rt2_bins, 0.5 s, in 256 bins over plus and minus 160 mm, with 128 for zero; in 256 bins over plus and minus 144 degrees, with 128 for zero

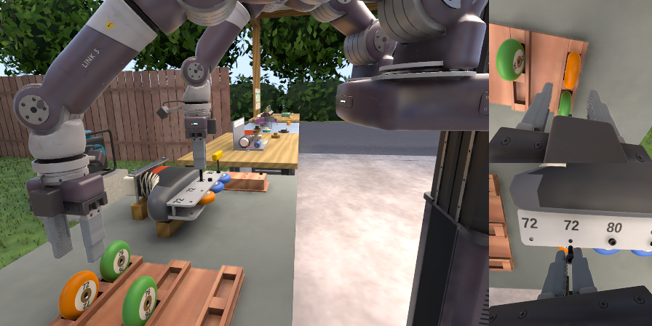R 487 31 183, 0 0 -100, 26 -97 0, 12. L 575 342 117, 0 0 -100, 100 2 0, 52. Base. Camera 226 653 353, 22 -94 -25, -98 -22 -2

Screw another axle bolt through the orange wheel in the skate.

0 129 128 115 128 128 128 254 128 128 128 128 128 128 113 128 128 128
